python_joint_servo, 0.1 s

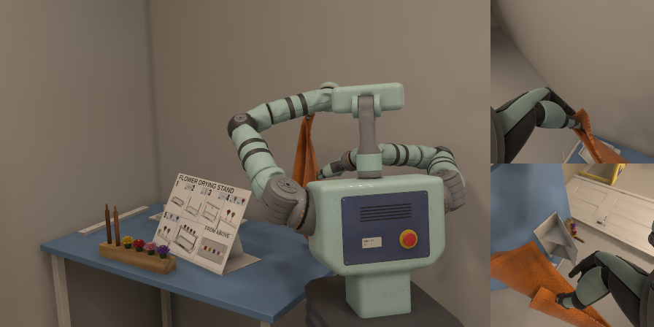R joints 90 52 -54 140 71 -92 20, 436 -17 322, 90 -5 -43, -1 99 -14, 21, tips 13 16 105, 13 62 106, 5 36 62. L joints 124 42 -63 99 92 -128 132, 536 12 514, 61 0 -79, -78 -20 -60, 0, tips 11 -35 106, 14 -48 107, 5 -38 52. Torso joints 221. Base. Camera -1205 565 746, 96 -18 -21, -19 -98 -2
right.servo_j([1.577, 0.915, -0.937, 2.452, 1.243, -1.603, 0.349])
right.gripper.move(0.021)
right.move_thumb(0.013, 0.016, 0.105)
right.move_index(0.013, 0.062, 0.106)
right.move_middle(0.005, 0.036, 0.062)
left.servo_j([2.156, 0.733, -1.091, 1.731, 1.604, -2.235, 2.310])
left.gripper.move(0.000)
left.move_thumb(0.011, -0.035, 0.106)
left.move_index(0.014, -0.048, 0.107)
left.move_middle(0.005, -0.038, 0.052)
torso.move(0.221)
base.move(0.000, 0.000, 0.000)

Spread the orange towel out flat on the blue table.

right.servo_j([1.576, 0.916, -0.936, 2.451, 1.243, -1.601, 0.347])
right.move_index(0.013, 0.063, 0.106)
left.servo_j([2.155, 0.733, -1.090, 1.730, 1.602, -2.233, 2.307])
left.move_thumb(0.015, -0.061, 0.095)
left.move_index(0.018, -0.020, 0.094)
